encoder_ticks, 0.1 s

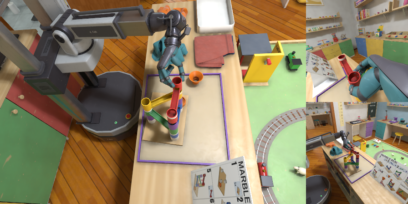R joints 19 102 120 -58 -91 138, 595 -389 1021, 40 -63 -66, -84 -54 0, 31, tips 15 22 122, 24 68 123, 6 69 123, -8 28 64, -17 31 56. Torso joints 515. Base. Camera 607 -832 1662, -13 48 -87, 99 3 -14
2268,3210,120,1393,1013,3619,31,15,22,122,24,68,123,6,69,123,-8,28,64,-17,31,56,515,0,0,2048

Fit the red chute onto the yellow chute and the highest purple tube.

2271,3209,121,1404,1011,3614,16,16,43,116,22,57,120,5,58,119,-8,28,63,-16,31,57,515,0,0,2048
